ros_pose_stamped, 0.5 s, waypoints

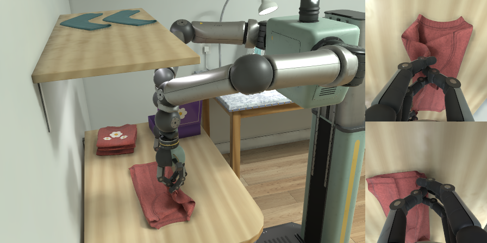R 547 -123 46, 1 -1 -100, -100 -2 -1, 0, tips 0 -6 144, 23 -9 141, 0 9 148, -23 -6 142. L 583 127 73, 1 1 -100, 100 1 1, 0, tips 0 1 142, 23 10 141, 0 -14 148, -23 10 141. Base. Camera 768 1107 750, -21 -89 -41, -97 25 -5
right_pose: {position: {x: 0.5473, y: -0.1226, z: 0.0461}, orientation: {x: -0.715, y: 0.699, z: -0.006, w: 0.000}}
right_gripper: {position: 0.0000}
right_thumb: {thumb_x: 0.0000, thumb_y: -0.0063, thumb_z: 0.1437}
right_index: {index_x: 0.0230, index_y: -0.0092, index_z: 0.1412}
right_middle: {middle_x: 0.0000, middle_y: 0.0093, middle_z: 0.1483}
right_ring: {ring_x: -0.0230, ring_y: -0.0055, ring_z: 0.1418}
left_pose: {position: {x: 0.5832, y: 0.1275, z: 0.0735}, orientation: {x: -0.702, y: -0.712, z: -0.006, w: 0.001}}
left_gripper: {position: 0.0000}
left_thumb: {thumb_x: 0.0000, thumb_y: 0.0010, thumb_z: 0.1416}
left_index: {index_x: 0.0230, index_y: 0.0103, index_z: 0.1408}
left_middle: {middle_x: 0.0000, middle_y: -0.0141, middle_z: 0.1485}
left_ring: {ring_x: -0.0230, ring_y: 0.0101, ring_z: 0.1412}
base: {forward: 0.0000, left: 0.0000, turn_left: 0.000}

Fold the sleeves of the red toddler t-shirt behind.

right_pose: {position: {x: 0.5333, y: -0.1234, z: 0.0534}, orientation: {x: -0.715, y: 0.699, z: -0.006, w: 0.000}}
right_gripper: {position: 0.0002}
right_thumb: {thumb_x: 0.0000, thumb_y: 0.0115, thumb_z: 0.1332}
right_index: {index_x: 0.0230, index_y: -0.0100, index_z: 0.1410}
right_middle: {middle_x: 0.0000, middle_y: -0.0091, middle_z: 0.1413}
right_ring: {ring_x: -0.0230, ring_y: -0.0062, ring_z: 0.1415}
left_pose: {position: {x: 0.5296, y: 0.1267, z: 0.0920}, orientation: {x: -0.702, y: -0.711, z: -0.023, w: -0.018}}
left_thumb: {thumb_x: 0.0000, thumb_y: -0.0123, thumb_z: 0.1327}
left_index: {index_x: 0.0230, index_y: 0.0102, index_z: 0.1408}
left_middle: {middle_x: 0.0000, middle_y: 0.0043, middle_z: 0.1409}
left_ring: {ring_x: -0.0230, ring_y: 0.0111, ring_z: 0.1402}
base: {forward: -0.0001, left: -0.0002, turn_left: 0.000}
